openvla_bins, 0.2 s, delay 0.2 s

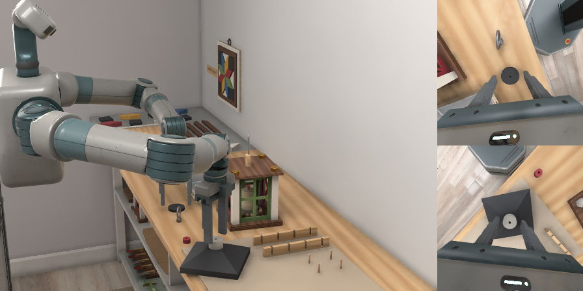R -9 247 1875, 0 95 32, 56 -26 79, 60. L -143 187 2264, 1 95 32, -100 1 -2, 76. Base. Camera 918, -1 -95 -31

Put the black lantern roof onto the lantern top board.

128 129 129 128 128 128 120 128 128 128 128 128 128 152 128 128 128
